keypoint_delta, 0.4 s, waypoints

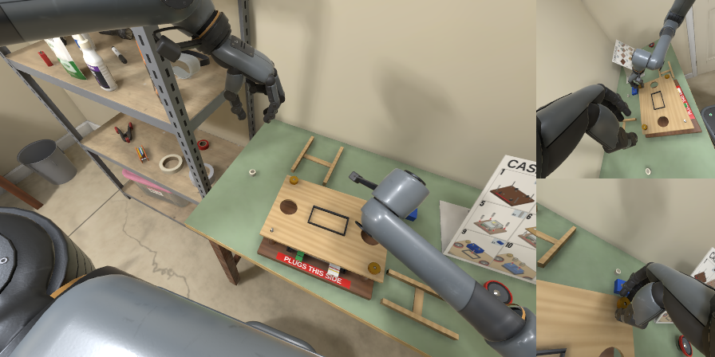R 311 561 325, 1 100 -1, 73 0 68, 23, tips 17 27 124, 25 67 124, 6 67 125, -13 42 57. L -26 296 381, 0 100 -1, -100 0 0, 32, tips 17 -22 123, 26 -71 125, 6 -71 125, -13 -40 66. Base. Camera 1493, 0 80 60, 100 0 0

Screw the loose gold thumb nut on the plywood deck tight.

R502499499534500481465501517t500498499i500501500m500502500r500499504 L501500499505499500496499500t500501500i500500500m500500500r500500500 B500500500
